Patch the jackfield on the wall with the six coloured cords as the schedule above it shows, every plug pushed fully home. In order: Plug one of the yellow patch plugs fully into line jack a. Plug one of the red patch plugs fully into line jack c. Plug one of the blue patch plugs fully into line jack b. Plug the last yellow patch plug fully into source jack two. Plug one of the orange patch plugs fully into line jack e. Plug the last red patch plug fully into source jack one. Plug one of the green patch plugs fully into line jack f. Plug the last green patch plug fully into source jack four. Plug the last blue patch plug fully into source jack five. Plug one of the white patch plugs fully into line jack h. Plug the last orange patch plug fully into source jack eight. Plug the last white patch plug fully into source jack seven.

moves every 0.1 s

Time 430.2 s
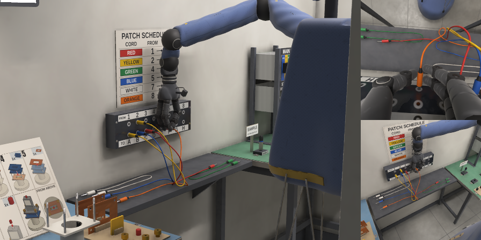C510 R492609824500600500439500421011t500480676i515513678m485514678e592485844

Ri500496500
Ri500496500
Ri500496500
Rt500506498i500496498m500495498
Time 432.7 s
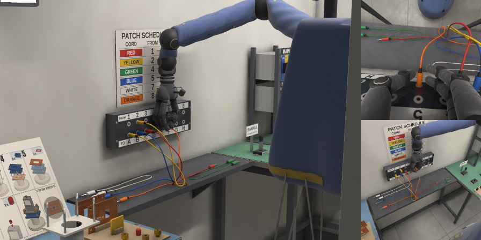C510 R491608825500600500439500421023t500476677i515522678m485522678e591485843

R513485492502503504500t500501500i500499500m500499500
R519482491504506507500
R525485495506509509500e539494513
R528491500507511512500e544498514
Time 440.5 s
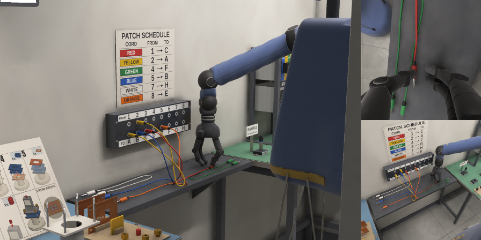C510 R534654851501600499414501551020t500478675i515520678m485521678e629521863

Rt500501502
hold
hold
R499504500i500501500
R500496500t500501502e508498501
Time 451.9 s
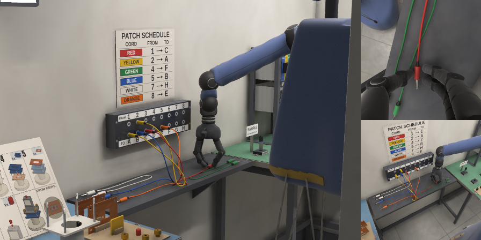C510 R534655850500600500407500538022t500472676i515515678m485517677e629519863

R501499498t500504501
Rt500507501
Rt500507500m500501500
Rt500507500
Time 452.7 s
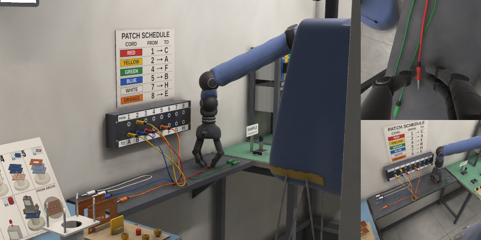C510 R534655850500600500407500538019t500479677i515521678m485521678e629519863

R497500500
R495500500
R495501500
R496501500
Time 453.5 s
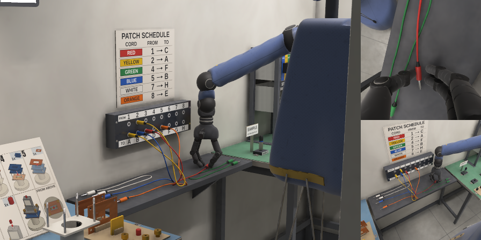C510 R532656851500600500407500538020t500477676i515521678m485520678e627520863

Rm500502501
R500502499t500500501
Ri500501501
Rt500503501i500498501m500498501
Rt500499500i500496500m500496500
Ri500495500m500495500
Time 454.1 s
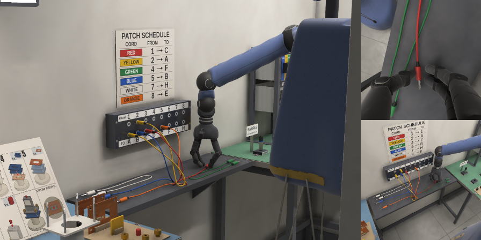C510 R532656851500600500407500538019t500477677i515519678m485518678e626520863

Ri500494500m500494500
Ri500495500
Ri500494500m500494500
Ri500494500m500494500
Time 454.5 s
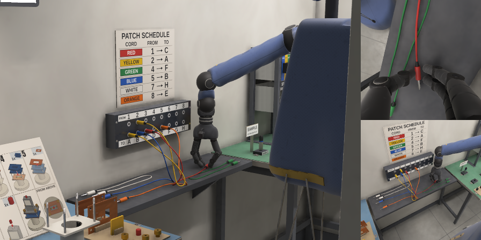C510 R531656852500600500407499538016t500476677i515513678m485516679e627520863

Ri500494500
Ri500495500m500493499
Rm500493499
Rm500493499
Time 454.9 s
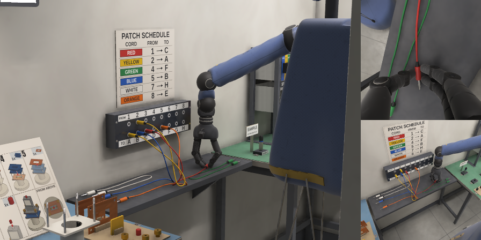C510 R531656852499600500407499538011t500476676i515508678m485511678e627520863

Rt500504499i500496499m500497499
Rt500516494i500487494m500489495
Rt500527488i500479489m500481490
Rt500531485i500477487m500478488
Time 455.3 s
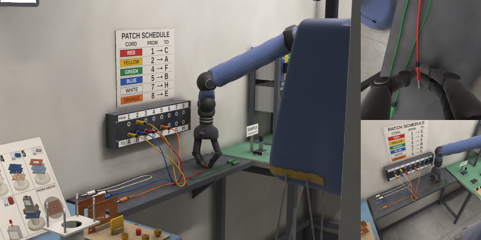C510 R532656851500600500407500538005t500479675i515505677m485508677e627520863

Ri500477488
hold
hold
R501494498
R501484498501500501500
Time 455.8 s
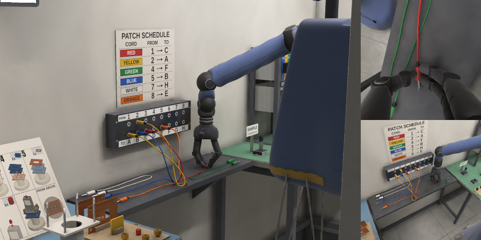C510 R532656851500600500407500538005t500480675i515506678m485508677e627520863

R500468498503497503500e513485500
R500455496506494505500e518477499
R496450490509492507500e520477499
R492453484510490509500e517480498
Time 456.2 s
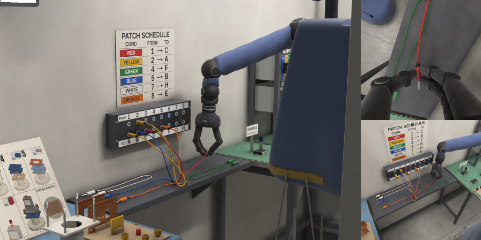C510 R531639850492599507405490530005t500480675i515506678m485508677e634511862

R486456478511488509500
R483461473511488509500
R480463470511487508500
R481465470510487508500i500476487e496485496
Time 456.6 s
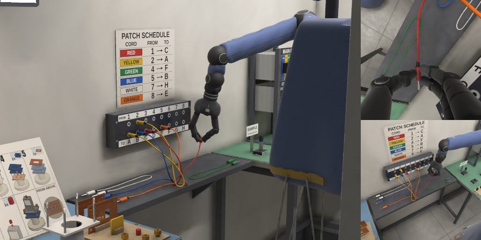C510 R524622840477595521404474510005t500480675i515506678m485508677e636503861

R480464470509486507500e494483495
R480465469509485506500e492483495
R478466469507484503500e487484494
R477468469506483500500e484482493
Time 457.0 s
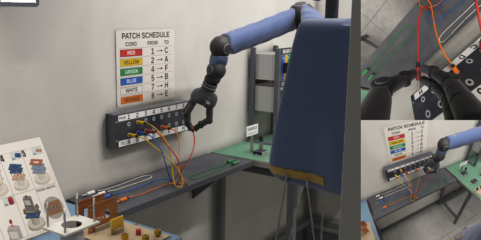C510 R515608828464590526407467485005t500480675i515506678m485508677e631495858

R475470467505482499500e481483492
R474472466504482498500e478484491
R473474465503482497500e475483489
R472478465503483495500e470484488
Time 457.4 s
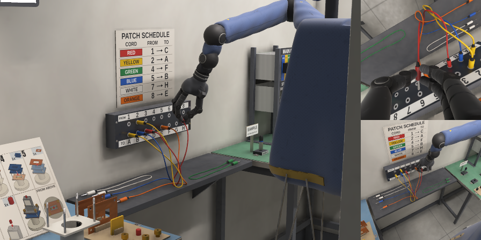C510 R503596814460589522413471459005t500480675i515506678m485508677e620486853

R470480464501483493500e463484484
R469483463499484490500e458484481
R467486462498486488500e453486478
R467489462497487487500e449489475
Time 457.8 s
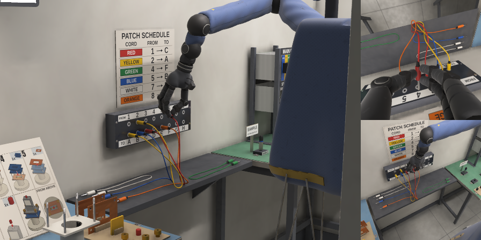C510 R490589798469594513422483440005t500480675i515506678m485508677e601478844

R467492462497488487500e447491472
R466495463497488487500e445494469
R464502466496489486500e441501465
R463508471496489486500e442506464
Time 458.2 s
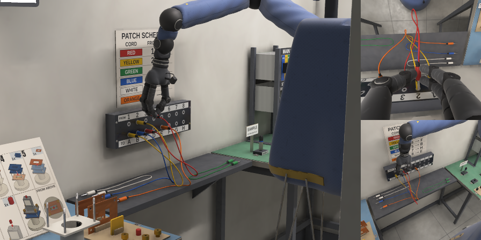C510 R475588783488599504432495427005t500480675i515506678m485508677e577474830

R467516485497491489500e452513471
R473520498498494493500e463516479
R483518505499497496500
R492510505
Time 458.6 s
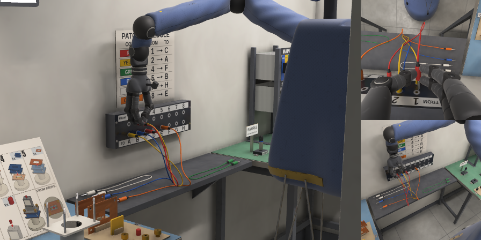C510 R464596781500600500439500421005t500480675i515506678m485508677e561479820

R498504502
R499500499
hold
hold
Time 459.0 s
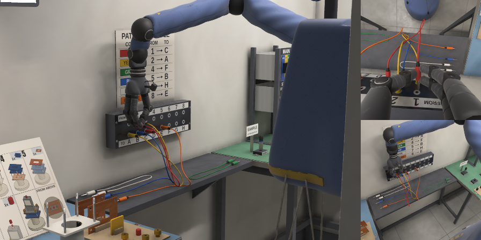C510 R463597782500600500439500421005t500480675i515506678m485508677e560480820

R500499498
hold
hold
hold
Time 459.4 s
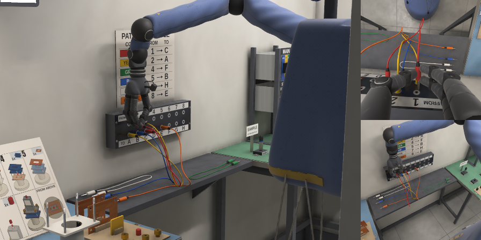C510 R463597781500600500439500421005t500480675i515506678m485508677e560480820

hold
hold
hold
hold
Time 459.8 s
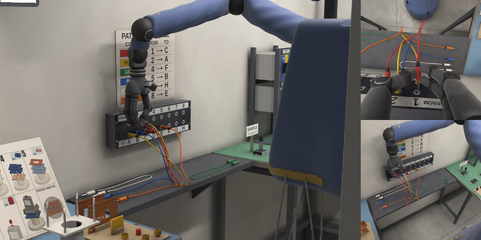C510 R463597781500600500439500421005t500480675i515506678m485508677e560480820

R501499499500502500500
R501499499500506500500
R500499500500508500500
R498499501500506500500
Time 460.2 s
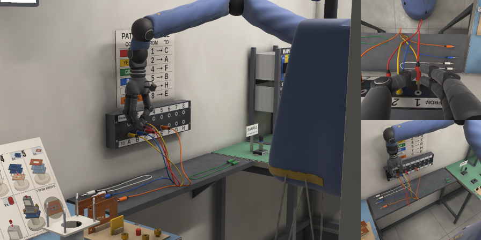C510 R463597782500600500433500425005t500480675i515506678m485508677e560481821

R497499502
R496499502
R496499502i500475486m500480490
R496499502
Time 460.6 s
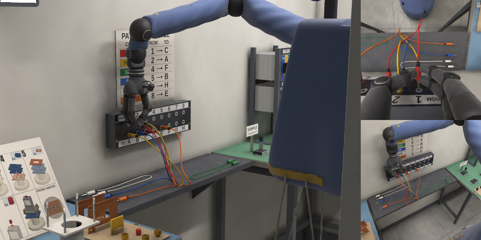C510 R461597783500600500432500427005t500480675i515506678m485508677e559482820

R496498501
R497498501
R497499502
R496499502
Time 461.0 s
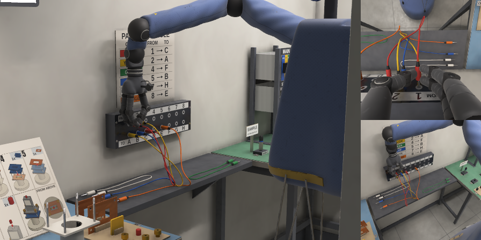C510 R460597785500600500432500427005t500480675i515506677m485508677e559482820

R496499502
R496499502
R496499502
R497499501
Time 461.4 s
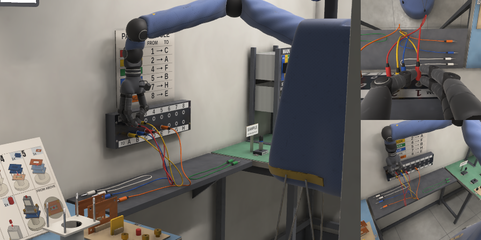C510 R458597786500600500432500427005t500480675i515506677m485508677e558482819

hold
hold
hold
hold
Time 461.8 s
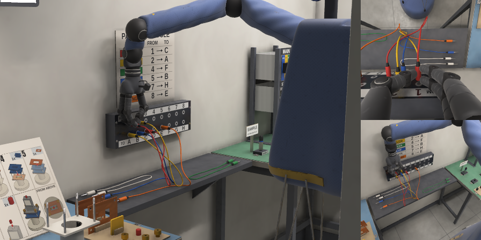C510 R458597786500600500432500427005t500480675i515506677m485508677e557482819

Rt500527487i500476487m500481491
R500499499t500513495i500488495m500490496
R501499498t500499500i500500501m500500501
R502499498t500498500i500501500m500502500
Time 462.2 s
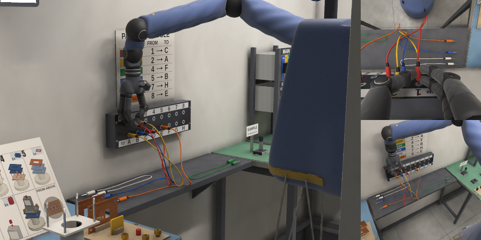C510 R458597786500600500432500427007t500479676i515506678m485509678e558482819

R503499497t500498500i500503500m500503500
R503500497t500497500i500503499m500503499
R503500497500499500500i500503499m500503499
R505500497500497500500
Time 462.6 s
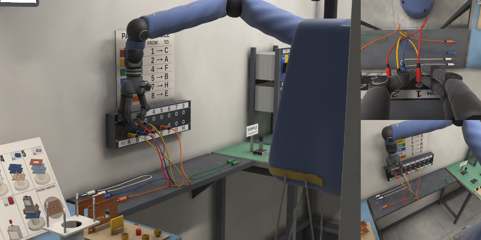C510 R459598785500600500432500426013t500475676i515510678m485512677e558482820

R508500496500495500500t500502500m500501500e503498502
R508500496500495500500t500504499e503498502
R507499496500495500500t500506499e502500502
R504499497t500505500e501501501
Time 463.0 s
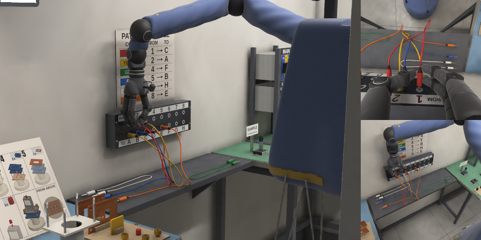C510 R462598784500600500438500422012t500478675i515511677m485514677e560481821

Rt500503500
Rm500498500
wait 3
Rt500497501i500496500m500500501
hold
Ri500501500
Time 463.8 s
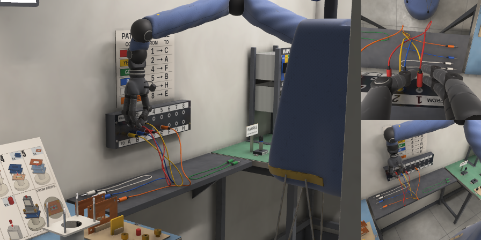C510 R462598784500600500438500421011t500479676i515510678m485515679e560481821

Rt500512496i500492496m500489496
Rt500524490i500483492m500480491
Rt500530485i500477488m500475487
R500499499m500475488
R497499501i500478489
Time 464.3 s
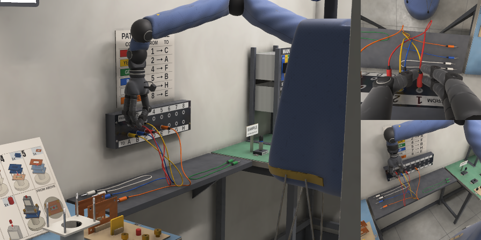C510 R462598784500600500438500421005t500484675i515509677m485513678e560481821

R494499504
R491499506
R490499507
R491499506
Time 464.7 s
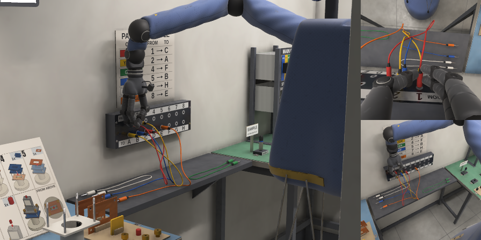C510 R460598786500600499438500421005t500484675i515509677m485513678e559481820

R492499505
R494499504
hold
hold
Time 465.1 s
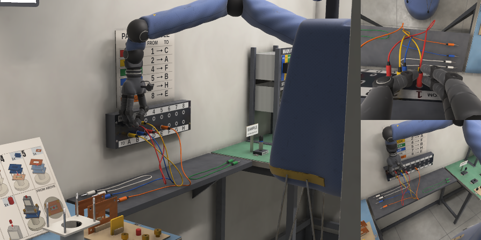C510 R459598786501600499438500421005t500483675i515509677m485513678e558482819

hold
R496499504m500477488
R497499503t500519492i500487494m500485493
R498499502t500504499i500502499m500499498
R499499501t500495502i500511501m500507500
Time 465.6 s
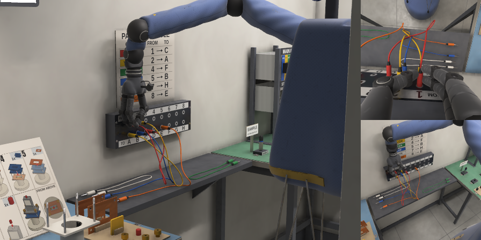C510 R459598787500600499438500421007t500483675i515511677m485515678e558482820

R500499499t500494502i500512501m500508500
R503499496t500493501i500512501m500508500
R507492493t500496501i500505501m500504501
R513485492t500499500i500501500m500501500
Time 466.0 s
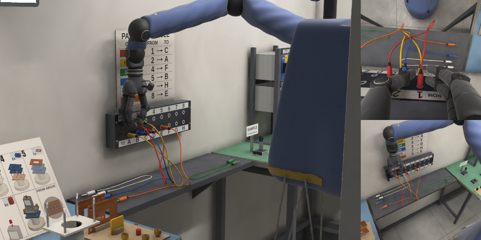C510 R461596786500600500438500421023t500477677i515523678m485522678e559481820

R526479495501503504500m500499500e525487515
R539478501502506507500t500501500
R546487514503509510500i500499500
R546500525504511512500
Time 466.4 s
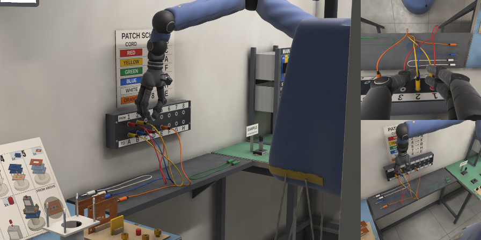C510 R477590789488599505431495428022t500477677i515522678m485521678e577476831

R543508530504512512500e558510538
R543509531504512512500e560511535
R542508530503512512500e560513531
R543508531503513512500e560516529
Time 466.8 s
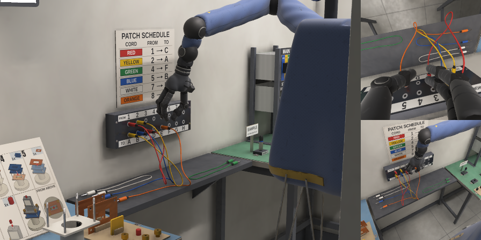C510 R495594803471595513421484441021t500477677i515521678m485521678e602480846

R543508531502514511500e558518525
R543509531501515509500e557519522
R542509531500516507500e554519518
R542508531499517506500e552519514
